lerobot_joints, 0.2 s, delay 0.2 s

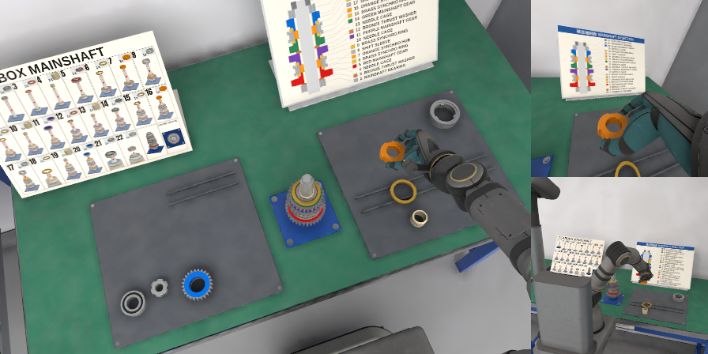R joints 95 29 66 120 30 8 -19, 490 -176 152, 36 45 -82, 78 -62 0, 29, tips 14 11 104, 13 68 105, 5 38 53. Torso joints 509. Base. Camera 151 165 983, 41 -9 -91, -31 -95 -5
{"j1.pos": 95.3, "j2.pos": 28.7, "j3.pos": 66.0, "j4.pos": 120.5, "j5.pos": 29.5, "j6.pos": 7.5, "j7.pos": -19.1, "grip.pos": 36, "thumb_x.pos": 13.6, "thumb_y.pos": 11.0, "thumb_z.pos": 104.3, "index_x.pos": 12.7, "index_y.pos": 67.5, "index_z.pos": 105.1, "middle_x.pos": 5.3, "middle_y.pos": 37.7, "middle_z.pos": 52.8, "t1.pos": 508.7, "forward.pos": 0.0, "left.pos": 0.0, "turn_left.pos": 0.0}

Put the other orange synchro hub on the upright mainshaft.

{"j1.pos": 97.1, "j2.pos": 28.1, "j3.pos": 71.1, "j4.pos": 115.2, "j5.pos": 27.9, "j6.pos": 25.1, "j7.pos": -25.9, "grip.pos": 17, "thumb_x.pos": 15.5, "thumb_y.pos": 28.0, "thumb_z.pos": 101.4, "index_x.pos": 14.7, "index_y.pos": 50.3, "index_z.pos": 102.2, "middle_x.pos": 5.3, "middle_y.pos": 37.8, "middle_z.pos": 52.7, "t1.pos": 508.4, "forward.pos": 0.0, "left.pos": 0.0, "turn_left.pos": 0.0}
